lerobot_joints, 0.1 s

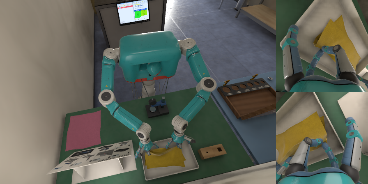R joints 76 24 -77 59 67 -64 -142, 627 -108 55, 34 3 -94, -90 -29 -34, 0, tips 0 -6 120, 76 0 121, 0 7 118, -77 0 121. L joints 75 24 -75 63 62 -69 -117, 610 100 56, 34 2 -94, 94 8 34, 0, tips 0 8 121, 77 0 121, 0 -3 117, -76 0 121. Torso joints 459. Base. Camera 804 -123 980, -58 1 -81, 11 99 -7
{"right_j1.pos": 75.7, "right_j2.pos": 24.2, "right_j3.pos": -77.0, "right_j4.pos": 59.2, "right_j5.pos": 66.6, "right_j6.pos": -64.3, "right_j7.pos": -142.4, "right_grip.pos": 0, "right_thumb_x.pos": 0.0, "right_thumb_y.pos": -5.6, "right_thumb_z.pos": 120.0, "right_index_x.pos": 76.4, "right_index_y.pos": 0.0, "right_index_z.pos": 121.1, "right_middle_x.pos": 0.0, "right_middle_y.pos": 7.1, "right_middle_z.pos": 118.1, "right_ring_x.pos": -76.9, "right_ring_y.pos": 0.0, "right_ring_z.pos": 121.2, "left_j1.pos": 74.6, "left_j2.pos": 23.6, "left_j3.pos": -75.2, "left_j4.pos": 63.2, "left_j5.pos": 62.0, "left_j6.pos": -69.4, "left_j7.pos": -117.0, "left_grip.pos": 0, "left_thumb_x.pos": 0.0, "left_thumb_y.pos": 8.3, "left_thumb_z.pos": 120.7, "left_index_x.pos": 77.2, "left_index_y.pos": 0.0, "left_index_z.pos": 121.2, "left_middle_x.pos": 0.0, "left_middle_y.pos": -2.8, "left_middle_z.pos": 116.9, "left_ring_x.pos": -75.9, "left_ring_y.pos": 0.0, "left_ring_z.pos": 121.4, "t1.pos": 458.8, "forward.pos": 0.0, "left.pos": 0.0, "turn_left.pos": 0.0}

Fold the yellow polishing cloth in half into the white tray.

{"right_j1.pos": 76.0, "right_j2.pos": 24.4, "right_j3.pos": -76.8, "right_j4.pos": 59.3, "right_j5.pos": 66.8, "right_j6.pos": -64.7, "right_j7.pos": -142.5, "right_grip.pos": 41, "right_thumb_x.pos": 0.0, "right_thumb_y.pos": -39.4, "right_thumb_z.pos": 122.9, "right_index_x.pos": 92.4, "right_index_y.pos": 0.0, "right_index_z.pos": 112.0, "right_middle_x.pos": 0.0, "right_middle_y.pos": 38.5, "right_middle_z.pos": 123.0, "right_ring_x.pos": -91.1, "right_ring_y.pos": 0.0, "right_ring_z.pos": 113.0, "left_j1.pos": 74.9, "left_j2.pos": 23.9, "left_j3.pos": -75.0, "left_j4.pos": 63.6, "left_j5.pos": 62.2, "left_j6.pos": -69.9, "left_j7.pos": -116.9, "left_grip.pos": 40, "left_thumb_x.pos": 0.0, "left_thumb_y.pos": 37.4, "left_thumb_z.pos": 123.0, "left_index_x.pos": 90.4, "left_index_y.pos": 0.0, "left_index_z.pos": 113.0, "left_middle_x.pos": 0.0, "left_middle_y.pos": -38.8, "left_middle_z.pos": 122.8, "left_ring_x.pos": -92.3, "left_ring_y.pos": 0.0, "left_ring_z.pos": 111.7, "t1.pos": 458.8, "forward.pos": 0.2, "left.pos": 0.0, "turn_left.pos": 0.0}
